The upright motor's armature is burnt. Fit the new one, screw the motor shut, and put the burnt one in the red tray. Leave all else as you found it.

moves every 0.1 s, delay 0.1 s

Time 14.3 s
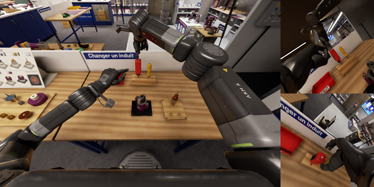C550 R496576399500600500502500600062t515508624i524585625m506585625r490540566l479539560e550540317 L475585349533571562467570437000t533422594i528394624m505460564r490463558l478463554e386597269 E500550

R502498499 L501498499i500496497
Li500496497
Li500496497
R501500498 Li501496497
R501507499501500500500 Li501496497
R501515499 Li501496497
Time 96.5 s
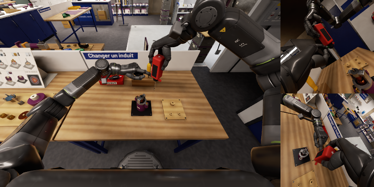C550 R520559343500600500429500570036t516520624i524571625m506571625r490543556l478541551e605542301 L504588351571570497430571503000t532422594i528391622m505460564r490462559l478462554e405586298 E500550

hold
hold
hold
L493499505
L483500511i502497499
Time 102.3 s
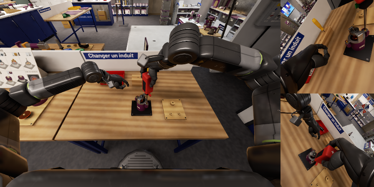C550 R509572331497600499452500588036t515521624i524571625m506572625r490543556l478541551e599543306 L467610351500600500436500423000t532422594i529390621m505460564r490462559l478462554e385563291 E500550

hold
R501509499500501500500
hold
hold
R502508499499501499500
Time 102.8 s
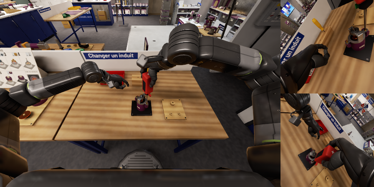C550 R509573331497600499454500589036t515521624i524571625m506572625r490543556l478541551e599544306 L467610351500600500436500423000t532422594i529390621m505460564r490462559l478462554e385563291 E500550

hold
R501509499
R501508499499501500500
hold
R502508499
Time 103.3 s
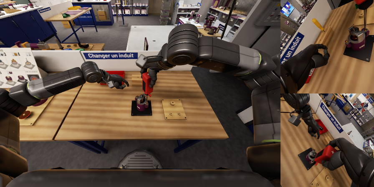C550 R509573331498600499455500589036t515521624i524571625m506572625r490543556l478541551e599543306 L467610351500600500436500423000t532422594i529390621m505460564r490462559l478462554e385563291 E500550

R502508499500501499500
hold
hold
R501507499499501500500
hold
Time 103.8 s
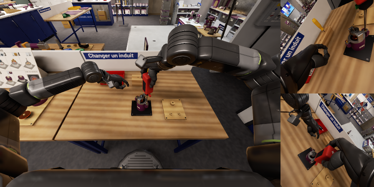C550 R509573331498600499456500590036t515521624i524571625m506572625r490543556l478541551e599543306 L467610351500600500436500423000t532422594i529390621m505460564r490462559l478462554e385563291 E500550

hold
hold
R501507499500501499500
hold
R502507499500502500500
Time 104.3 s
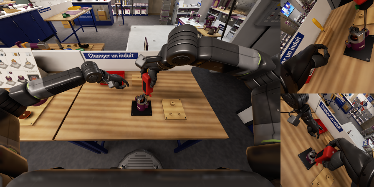C550 R509573331498600499456500590036t513521624i524570625m507572625r490543556l478541551e599543306 L467610351500600500436500423000t532422594i529390621m505460564r490462559l478462554e385563291 E500550

Rt508534489
hold
R501498500500500500500
Rt511535488i497486496m498482494
hold
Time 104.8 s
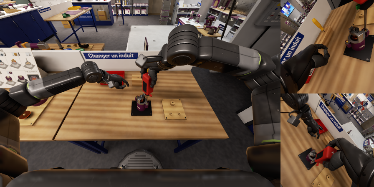C550 R509573331497600498456501590036t509520623i525569625m508573625r489544556l478541551e599544306 L467610351500600500436500423000t532422594i529390621m505460564r490462559l478462554e385563291 E500550

Rt514536488
hold
Rt515536488m497481493
R501499499501499500500
R501499499501495500500t516536487
R501499499501490500500
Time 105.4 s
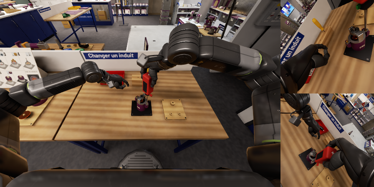C550 R509573331497600498454501589036t510520624i524569625m507573625r489544556l478541551e599544306 L467610351500600500436500423000t532422594i529390621m505460564r490462559l478462554e385563291 E500550

R500499500501487500500
R500499499501486500500
R500499499501488500500
R499497499500492500500i498483495m499483493
R499495498500496500500
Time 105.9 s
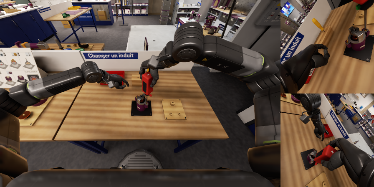C550 R509573331498600498434500575036t518521624i524571625m506571625r490543556l478541551e602546304 L467610351500600500436500423000t532422594i529390621m505460564r490462559l478462554e384563291 E500550

R499490498t506535488
R500482498
R499467499
R497453500501502501500t499535488m500485494
R488461509500506500500t494534488m501487495
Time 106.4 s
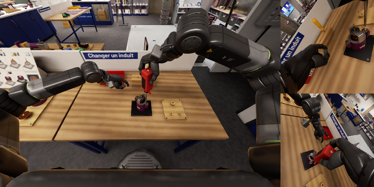C550 R509565331497600498432500574035t524521624i523572625m505569624r490543556l478541551e601543304 L467610351500600500436500423000t532422594i529390621m505460564r490462559l478462554e384563290 E500550

R477471520500511500500
R468488528500515500500
R467504527501515500500t501534488m499483494
R477518518501511500500
R490526507501506500500
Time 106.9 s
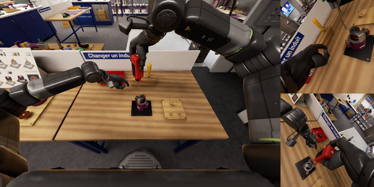C550 R497557341497600498447500585036t516521624i524572625m507572625r490543556l478541551e587534310 L467610351500600500436500423000t532422594i529390621m505460564r490462559l478462554e385563291 E500550

R500527501t504534488
R502521498
R502511498
hold
R500499499
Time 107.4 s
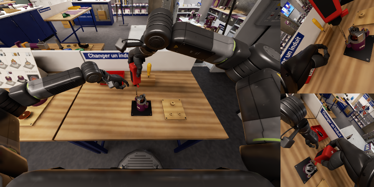C550 R495568343497600499451499587036t518521624i523572625m506572625r490543556l478541551e584539312 L467610351500600500436500423000t532422594i529390621m505460564r490462559l478462554e384563291 E500550

hold
hold
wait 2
Rt504534488
R502498499
hold
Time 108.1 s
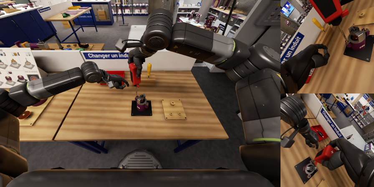C550 R495568343497600499451499587036t518521624i523572625m506572625r490543556l478541551e585539312 L467610351500600500436500423000t532422594i529390621m505460564r490462559l478462554e385563291 E500550

hold
hold
hold
R502500498
R502502498
R501505498
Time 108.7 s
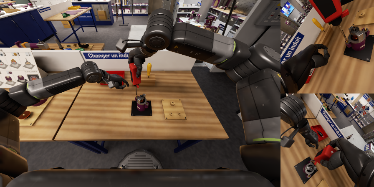C550 R495568343497600499451499587036t520521624i523572625m506571625r490543556l478541551e585540312 L467610351500600500436500423000t532422594i529390621m505460564r490462559l478462554e385563291 E500550

R501505499
R501504499
R501501499
hold
hold
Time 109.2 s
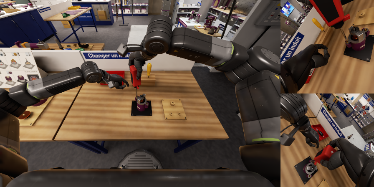C550 R495571343497600499451499587036t520521624i523572625m506571625r490543556l478541551e585541312 L467610351500600500436500423000t532422594i529390621m505460564r490462559l478462554e385563291 E500550

R501503499
R501507499
R501507498500501500500
hold
R502507499
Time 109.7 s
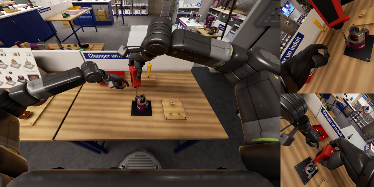C550 R495572343496600500452498588035t520521624i523572625m506571625r490543556l478541551e586542313 L467610351500600500436500423000t532422594i529390621m505460564r490462559l478462554e385563291 E500550

R502507500499501499500
hold
hold
hold
R501507498500501499500
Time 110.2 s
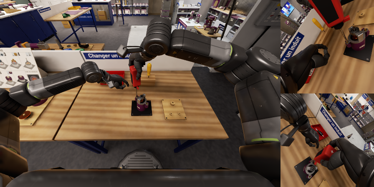C550 R495572343497600500453499588035t520521624i523572625m506571625r490543556l478541551e585542313 L467610351500600500436500423000t532422594i529390621m505460564r490462559l478462554e385563291 E500550

hold
R501507499499501500500
R502507499499501500500
hold
R502507499499501499500t500534488
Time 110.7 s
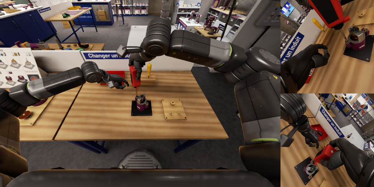C550 R495572343496600500454498589035t521521624i523572625m506571625r490543556l478541551e585542313 L467610351500600500436500423000t532422594i529390621m505460564r490462559l478462554e385563291 E500550

hold
R501507498499501499500
R501507498
R502507498500501500500
R502507499
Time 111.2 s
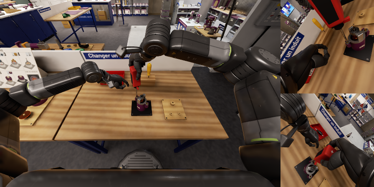C550 R495573343497600500455499589035t520521624i523572625m506571625r490543556l478541551e585542313 L467610351500600500436500423000t532422594i529390621m505460564r490462559l478462554e385563291 E500550

R502507499499501499500
R501508499499501499500
hold
R501507498500501499500
hold
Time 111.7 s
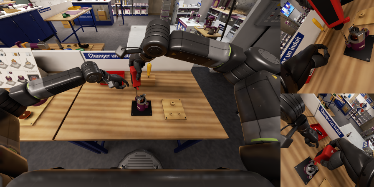C550 R495573344497600500456498590035t520521624i523572625m506571625r490543556l478541551e585542313 L467610351500600500436500423000t532422594i529390621m505460564r490462559l478462554e385563291 E500550

R502507499
R502507499499501500500
hold
hold
R501506499500501499500
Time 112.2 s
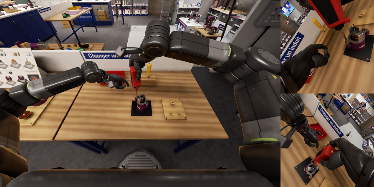C550 R495573343496600500457498590035t520521624i523572625m506571625r490543556l478541551e585542313 L467610351500600500436500423000t532422594i529390621m505460564r490462559l478462554e385563291 E500550

hold
R501506498499501499500
R502506498
hold
R502506499500501500500
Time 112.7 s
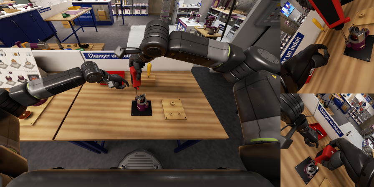C550 R495573343497600500458499591036t516521624i524571625m506572625r490543556l478541551e584542313 L467610351500600500436500423000t532422594i529390621m505460564r490462559l478462554e385563291 E500550

R502506499500502500500
Rt509534488i498484496
hold
R501498499500500500500t512535488m498481493
hold
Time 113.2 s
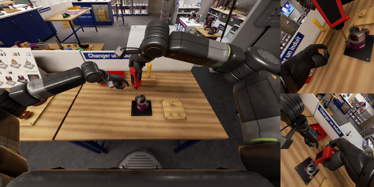C550 R495573343496600500458498591036t511520623i525569625m508573625r489544556l478541551e585542313 L467610351500600500436500423000t532422594i529390621m505460564r490462559l478462554e385563291 E500550

Rt514536488i497486496
Rt515536488
hold
Rt516536487
R502499500501499500500
R501499500501495500500t517537487
R501499500500491500500
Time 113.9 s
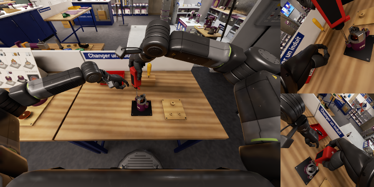C550 R495573343496600500455498590036t513520624i524570625m507573625r490543556l478541551e585542312 L467610351500600500436500423000t532422594i529390621m505460564r490462559l478462554e385563291 E500550

R501499500500487500500t517537487i498485496m498481493
R501499500500486500500
R500498499500488500500
R500497498500493500500t510536487i497483495m499484494
R500495498500497501500
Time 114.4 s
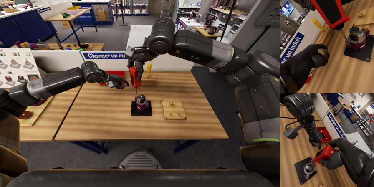C550 R495573343497600499436499577036t522520624i524571625m505571625r490543556l478541551e588544311 L467610351500600500436500423000t532422594i529390621m505460564r490462559l478462554e384563291 E500550

R500491498
R500485500
R500473505501503500500t506535487
R501463513501506501500t497534488i499482495m501485494
R502467528501512501500
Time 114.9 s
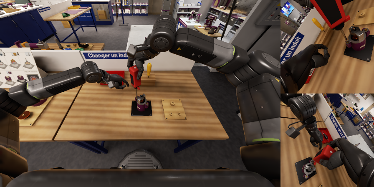C550 R495571344497600498434499575035t525521624i523572625m504571625r490543556l478541551e588543311 L467610351500600500436500423000t532422594i529390621m505460564r490462559l478462554e385563290 E500550

R503487542499517500500
R503500552499519499500
R503500554500519500500
R503499554500520500500t499534488m500483494
R504499552500519500500
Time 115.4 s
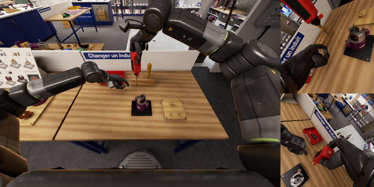C550 R495562365496600499456499590036t522521624i523572625m506572625r490543556l478541551e578537314 L467610351500600500436500423000t532422594i529390621m505460564r490462559l478462554e385563291 E500550

R504499551501519499500
R503500550501519499500
R503505547501518500500t500534488
R503512541501515500500
R503522526501509500500
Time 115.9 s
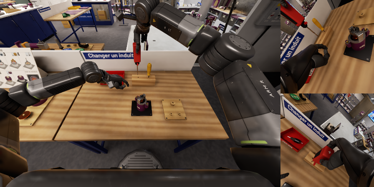C550 R496563392496600500488499599036t523521624i523572625m506571625r490543556l478541551e560534316 L467610351500600500436500423000t532422594i529390621m505460564r490462559l478462554e385563290 E500550

R502527511
R502526501501501500500t500534488
R502522498
R502511498
R501504498
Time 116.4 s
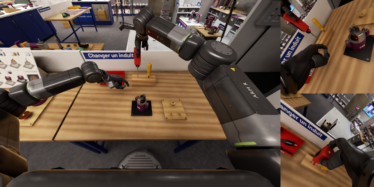C550 R497574399496600501496498600035t525521624i523572625m506571625r490543556l478541551e555539317 L467610351500600500436500423000t532422594i529390621m505460564r490462559l478462554e385563290 E500550

hold
hold
hold
Rt500534488
hold
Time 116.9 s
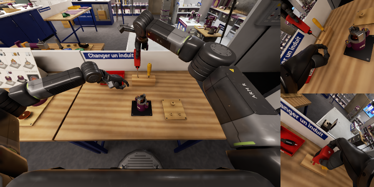C550 R497576399496600502496498600035t526521624i523572625m506571625r490543556l478541551e556540317 L467610351500600500436500423000t532422594i529390621m505460564r490462559l478462554e385563290 E500550

hold
R502497498501499500500
R504497498502497500500
R504500498502497500500
R504503498501498500500
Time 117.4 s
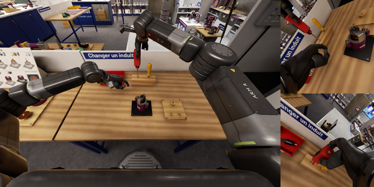C550 R497576399496600503494497600034t529521624i523572625m506569625r490543556l478541551e557540317 L467610351500600500436500423000t532422594i529390621m505460564r490462559l478462554e385563290 E500550

R502508498
R502512499500499500500
R501519498
R501522498
R501523498
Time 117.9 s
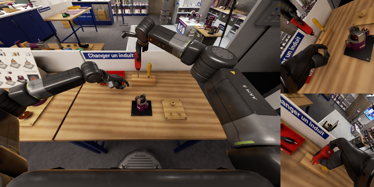C550 R498582399497600503492496600034t529521624i523572625m506569625r490543556l478541551e559544317 L467610351500600500436500423000t532422594i529390621m505460564r490462559l478462554e385563290 E500550

R501522499
R501517499t496534488m499486494
R501511498
R501503498
hold
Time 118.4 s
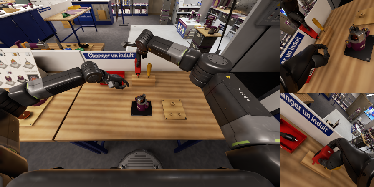C550 R498592399496600503492497600034t528521624i523572625m505569624r490543556l478541551e560549318 L467610351500600500436500423000t532422594i529390621m505460564r490462559l478462554e385563290 E500550

hold
R501499499t497526493i499486497m500490497
Rt499509498i500495499m500497499
Rt500499500i500501500m500501500
Rt500499500i500501500m500501500
Rt500499500i500502500m500502500
Rt500499500i500502500m500502500
